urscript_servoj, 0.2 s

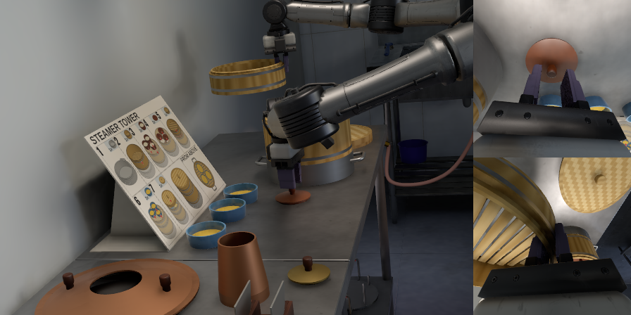R joints 86 38 -72 50 77 -100 -101, 674 -418 254, 0 0 -100, -93 -36 0, 13. L joints 72 20 -91 88 73 -82 66, 528 47 50, 0 0 -100, 5 100 0, 33. Torso joints 293. Base. Camera 26 1503 557, 39 -88 -27, -92 -36 -13
servoj([1.5011, 0.6683, -1.2566, 0.8679, 1.3517, -1.7414, -1.7665]) # right
rq_move(220) # right
servoj([1.2539, 0.3527, -1.5907, 1.5299, 1.2732, -1.4337, 1.1562]) # left
rq_move(167) # left
set_torso([0.293])
set_base([0.000, 0.000, 0.0000])

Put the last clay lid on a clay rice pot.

servoj([1.5012, 0.6708, -1.2535, 0.8717, 1.3521, -1.7349, -1.7653]) # right
rq_move(255) # right
servoj([1.2347, 0.3438, -1.6079, 1.5039, 1.2554, -1.4030, 1.1481]) # left
set_base([0.000, 0.000, -0.0005])
